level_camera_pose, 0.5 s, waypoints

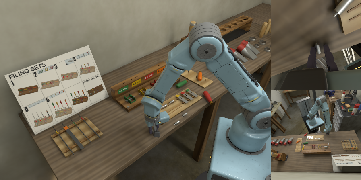R 68 803 679, 1 100 0, 94 0 35, 20. Camera 819, -1 63 77, 100 1 0
R517701420501600500594500535020

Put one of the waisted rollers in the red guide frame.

R517701420500600500594500534000
